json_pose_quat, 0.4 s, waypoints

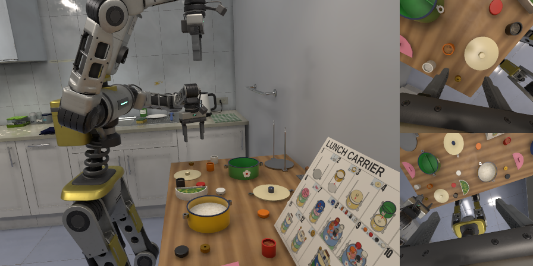R 397 -74 502, 0 0 -100, 0 -100 0, 110. L 342 203 162, 0 0 -100, -89 -45 0, 67. Base. Camera 454 -1014 481, -7 97 -24, 100 5 -6
{"right": {"position": [0.397, -0.074, 0.502], "rotation": [0.001, -1.000, 0.000, 0.000], "gripper": 0.110}, "left": {"position": [0.342, 0.203, 0.162], "rotation": [0.001, 0.850, -0.526, 0.001], "gripper": 0.067}, "base": [0.000, 0.000, 0.000]}

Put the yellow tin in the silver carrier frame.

{"right": {"position": [0.397, -0.073, 0.502], "rotation": [0.000, -1.000, 0.000, 0.000]}, "left": {"position": [0.342, 0.204, 0.162], "rotation": [0.002, 0.853, -0.522, 0.003]}, "base": [0.000, 0.000, -0.217]}
